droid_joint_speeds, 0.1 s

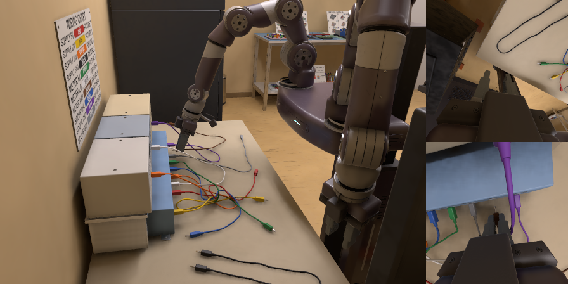R joints 4 22 69 68 23 3 -27, 477 -216 851, 31 0 -95, -1 -100 0, 11. L joints 61 21 31 106 -1 34 -37, 200 445 956, -10 -18 -98, 41 -90 12, 32. Torso joints 770. Base. Camera 551 933 1415, -15 -89 -43, -99 16 1

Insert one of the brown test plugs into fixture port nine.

[0.03, -0.11, 0.31, -0.33, 0.09, 0.09, -0.15, 1.00, 0.00, 0.00, 0.00, 0.00, 0.00, 0.00, 0.00, 0.66, 0.000, 0.000, 0.000, 0.00]
